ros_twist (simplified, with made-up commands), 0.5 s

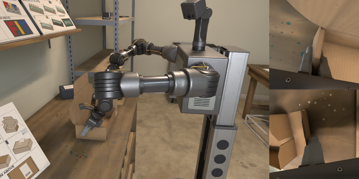R 554 -191 882, 17 47 -87, 6 -88 -46, 0. L 597 163 856, 55 -2 -84, -3 -100 0, 9. Base. Camera 292 1072 1437, 6 -94 -35, -100 -7 3

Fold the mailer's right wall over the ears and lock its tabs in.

right_twist: {linear: {x: -0.002, y: 0.050, z: 0.053}, angular: {x: 0.18, y: -0.21, z: 0.05}}
right_gripper: {position: 0.040}
left_twist: {linear: {x: 0.000, y: 0.000, z: 0.000}, angular: {x: 0.00, y: 0.00, z: 0.00}}
left_gripper: {position: 0.004}
cmd_vel: {linear: {x: 0.000, y: 0.000}, angular: {z: -0.002}}
